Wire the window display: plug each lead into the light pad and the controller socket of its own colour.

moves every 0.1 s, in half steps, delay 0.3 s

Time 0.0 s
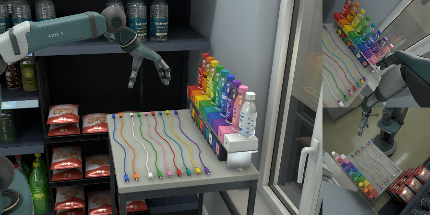C523 R492605548500600499591500541096t515488623i521606624m504606625e388574499

hold
R500498500
R500490500e500490500
R500482500e500480500
R500472500e500468500
R500464500e500462500
R500454500e500456500
R500446500e503456501
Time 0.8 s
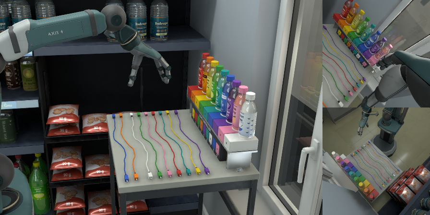C523 R492603548500600499591500541096t515488623i521606624m504606625e388572499

R500444500e503456501
R500450500e500456500
R500456500e500456500
R500458500e500456500
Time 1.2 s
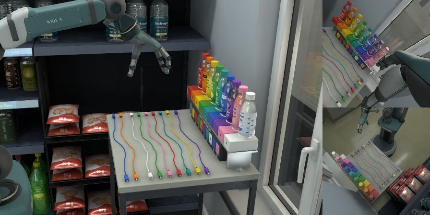C523 R492595548500600499591500541096t515488623i521606624m504606625e389564499

R502456499e500456500
R502456499e500456500
R500456500e500456500
R500458500e499456498
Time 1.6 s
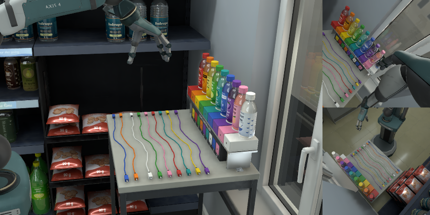C523 R492584548500600499591500541096t515488623i521606624m504606625e389555499

R500456500e500456500
R499456498e500456500
R500454500e500456500
R500458500e500456500
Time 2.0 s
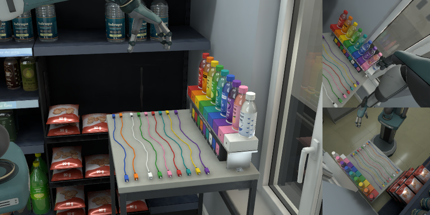C523 R492575548500600499591500541096t515488623i521606624m504606625e389546499

R500458500e500456500
R500456500e500456500
R500454500e500456500
R500456500e500456500
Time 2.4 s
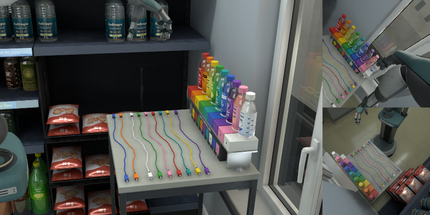C523 R492566548500600499591500541096t515488623i521606624m504606625e389537499

R500458500e500456500
R500456500e500456500
R500458500e500456500
R500456500e500456500
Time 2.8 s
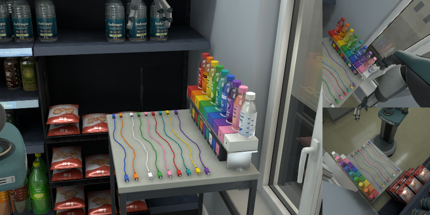C523 R492557548500600499591500541096t515488623i521606624m504606625e389528499

R500456500e500456500
R500458500e500456500
R500466500e497456499
R500476500e497462499
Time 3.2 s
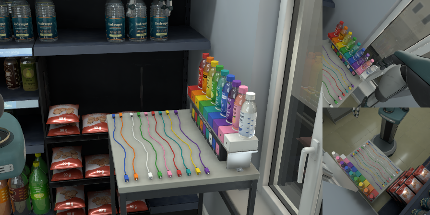C523 R492548548500600499591500541096t515488623i521606624m504606625e389519499

R499484498e497476499
hold
hold
hold
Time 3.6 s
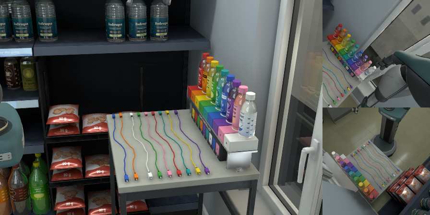C523 R492541548500600499591500541096t515488623i521606624m504606625e388510499

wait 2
Rm500497500
Ri498500500m500480498
Ri496500500m500452483
Ri495500500m502443459
Ri496500500m502458453
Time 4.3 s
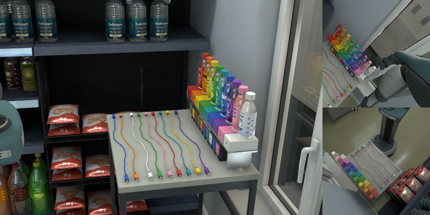C523 R492540548500600499591500541096t515488623i521606624m504606625e388509499

Rm502483465
hold
hold
R503520492497500499500t500502501i499496501
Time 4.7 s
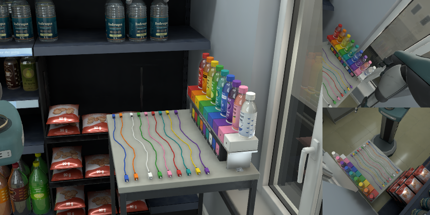C523 R492540548500600499591500541076t515488623i517605624m505552599e388509499

R503546483497498497500t500511501i500483501
R505572472494496496500t500511501i500484501
R505588463493496494500t500513501i500487500
R505600456491496495500i500488500
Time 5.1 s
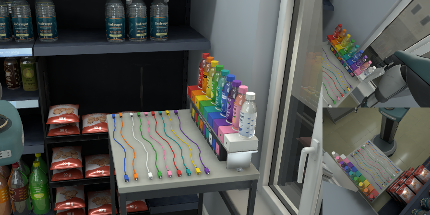C523 R492540548500600499591500541072t515488623i516605624m506544575e388509499

R506604454491496495500t500505499i500487500
R504604455491496495500t500503498i500487500
R504604455490496493500t500507499i500488500
R501604454490496493500t500511500i500488500
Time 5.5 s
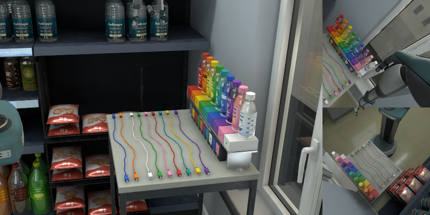C523 R493558541504600494590499544047t515503626i515586625m506544575e384509497

R501602452489496496500t500511500i500490500
R501602452489496496500t500511500i500495500
R501602452489498496500t500510500i500497500
R499602452491498495500t500511500
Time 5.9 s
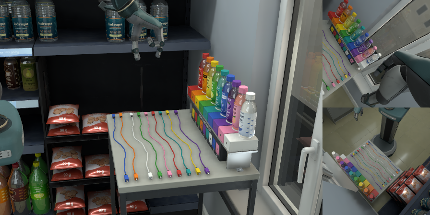C523 R494577533508599489589498546036t515507624i515572625m506544575e383509496

R496602451491498495500i500499500
R493604450489496496500t501511497i502487496m500500498
R493604450489496496500t500504500i499500500m500500499
R493602450489498496500t501513497i502488496m500500499
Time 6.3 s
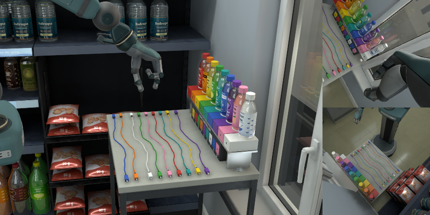C523 R494601522511598481588499548018t515521625i516565625m506544575e388509497

R492602451489498496500t502525491i504479490m500500497
R489602450488498497500t499498501i499505501m500500501
R489602450488496497500
R490598452488498497500m500500502
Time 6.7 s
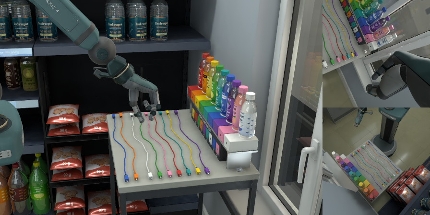C523 R493622512515596475587500550006t516531624i516559624m506544574e398511498

R490590457490498498500
R491572465492498497500
R493548475495500498500
R496524486497500499500
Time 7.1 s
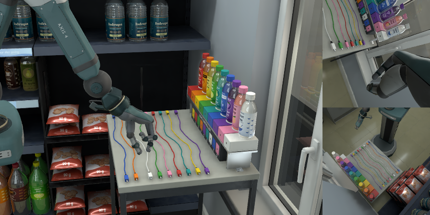C523 R491643502517593467586502551008t515531624i515562625m506544574e414516498

hold
hold
hold
hold
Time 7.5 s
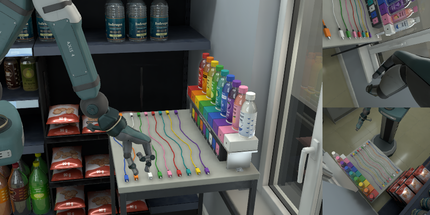C523 R489654497518591464586503552010t515529625i515564625m506544574e425521497

hold
B500500504
B500500512
B500500522
B500500532
B500500540
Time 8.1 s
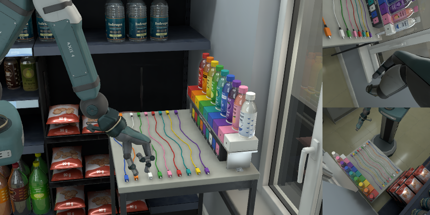C523 R489654497518591463585503552010t515529625i515564625m506544574e425521497

R501500502 B500500548
B500500555
B500500563
B500500569
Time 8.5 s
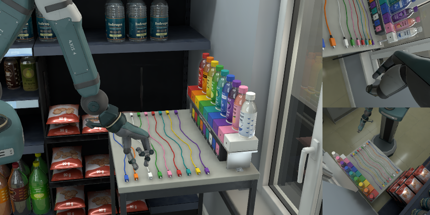C523 R488654507521591465581503559010t515529625i515564625m506544574e424521502

R498500501 B500500574
B500500579
B500500582
B500500585
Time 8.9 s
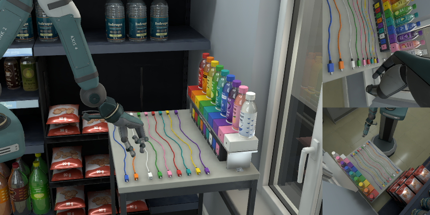C523 R484654528527591469570503572010t515529625i515564625m506544574e421521512

B500500586
B500500588
B500500588
B500500587
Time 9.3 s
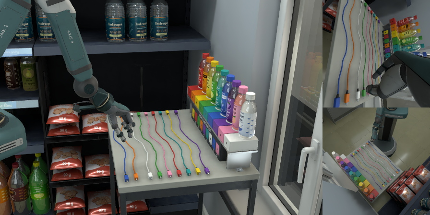C523 R472654553533591477551503586010t515529625i515564625m506544574e415521523

B500500584
B500500581
B500500576
B500500571
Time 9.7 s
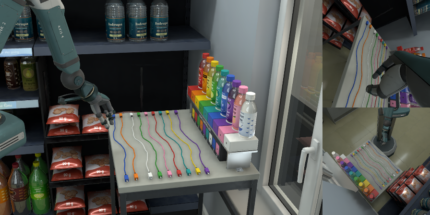C523 R453654577538591485528503596010t515529625i515564625m506544574e405521534

B500500565
B500500559
B500500551
B500500544
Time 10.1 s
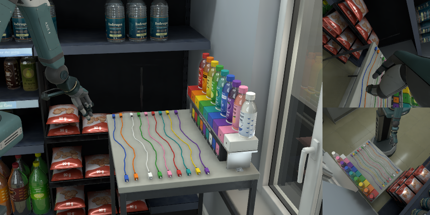C523 R432654594540591494507503600010t515529625i515564625m506544574e394521541

B500500535
R502500499 B500500526
B500500516
R502500499
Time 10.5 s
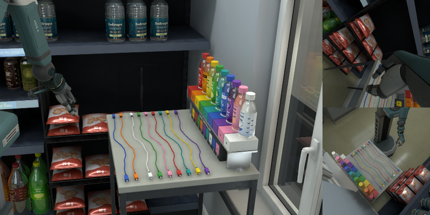C523 R417654601541591500493503600010t515529625i515564625m506544574e386521544

B505500500
B514500497
B527500494
B538500491
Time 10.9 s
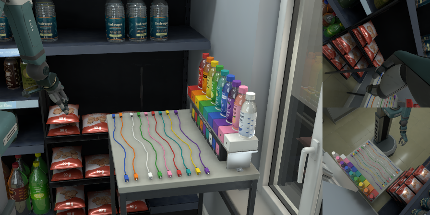C523 R409654604541591502486503599010t515529625i515564625m506544574e384521545

B548499488
B556499487
B563499487
R501500502 B568499487
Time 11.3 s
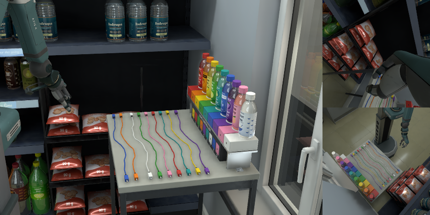C523 R411654613541591502488503599010t515529625i515564625m506544574e384521555

B570499485
B571499485
B569499485
B565499485
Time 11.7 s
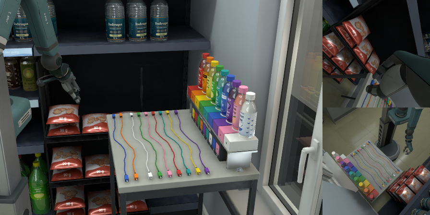C523 R415654636541591500492503600010t515529625i515564625m506544574e387521578

B559499487
B552499489
B544500491
B534500494
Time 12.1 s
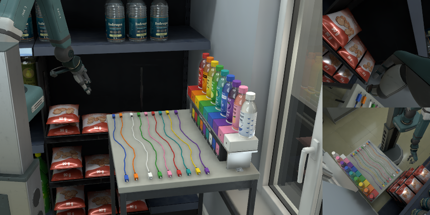C523 R422654662541591498496504600010t515529625i515564625m506544574e390521606

B522500496
B510500496
B502500494
B499500486
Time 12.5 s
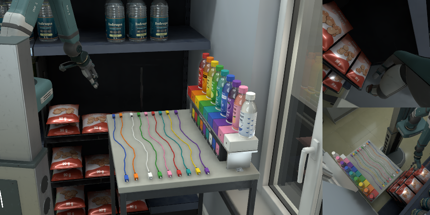C523 R426654680541591497499504600010t515529625i515564625m506544574e393521624

B499500475
B500500465
R503500501 B500500455
R502500499 B500500446
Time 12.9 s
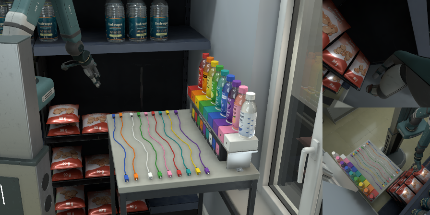C523 R429654680541591497500503600010t515529625i515564625m506544574e395521626

B500500438
B500500431
R502500499500500500500 B500500425
B500500419
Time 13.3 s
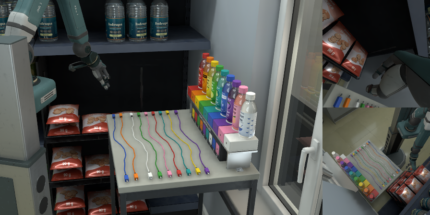C523 R441654673540591492512503599010t515529625i515564625m506544574e401521622

B500500417
B500500415
B500500414
B500500415
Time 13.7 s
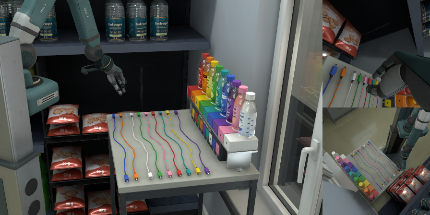C523 R461654656538591483533504594010t515529625i515564625m506544574e411521615

B500500418
B500500422
B500500427
B500500432
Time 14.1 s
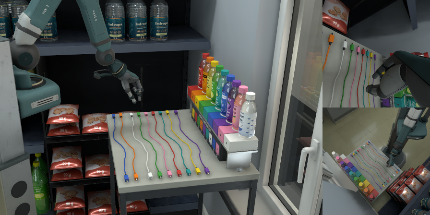C523 R478654632533591475555504584010t515529625i515564625m506544574e420521604

B500500440
B500500449
B500500458
R500500500 B500500468
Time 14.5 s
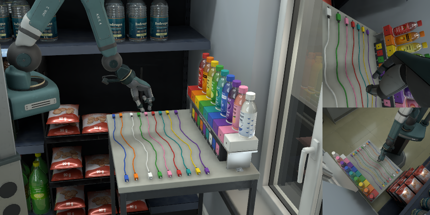C523 R488654608526591469571504570010t515529625i515564625m506544574e425521594

B500500478
R499500503 B500500489
hold
hold
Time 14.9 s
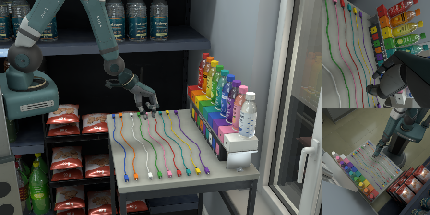C523 R492654593522591466579504561010t515529625i515564625m506544574e428521587

hold
R499500478500506500500
R498500455500512500500
R492500427500520500500
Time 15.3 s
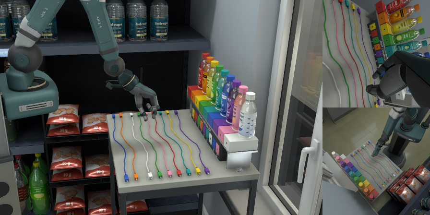C523 R492654591522591465581503559010t515529625i515564625m506544574e428521586

R486500410500524500500
R481500403500526500500
R479500409500524500500
R480500426498520501500
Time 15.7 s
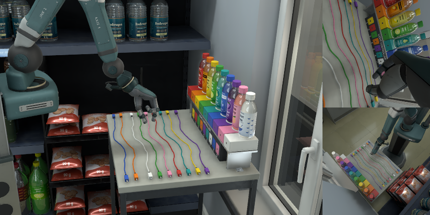C523 R491654583519591464585503553010t515529625i515564625m506544574e428521582

R485500446498514501500
R493500468
hold
hold
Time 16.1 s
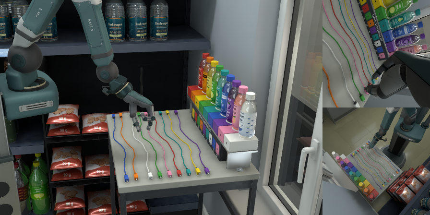C523 R487654566513591462592503538010t515529625i515564625m506544574e426520575

R499498498
R501500497500502500500
R513512490
R528526479500504500500
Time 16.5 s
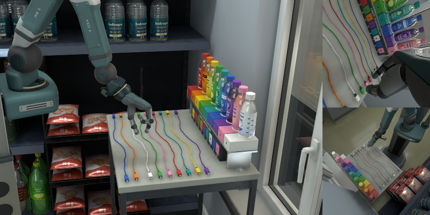C523 R486654562511591461593504535010t515529625i515564625m506544574e426520574

R548536466500508500500
R563542455502510499500
R569546448502510499500
R571550447500510500500
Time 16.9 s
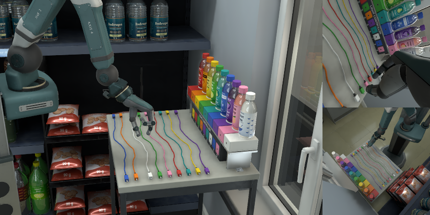C523 R489656560511591460594504534010t515529625i515564625m506544574e429522573

R562552453500508500500
R551554462500506500500
R533546475
R520536485499502498500
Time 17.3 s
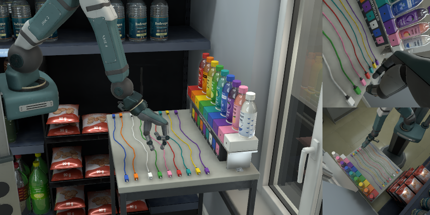C523 R502666550508592461596504527010t515529625i515564625m506544574e441532567

R510520493
R504508498
R500500500500500500500
hold
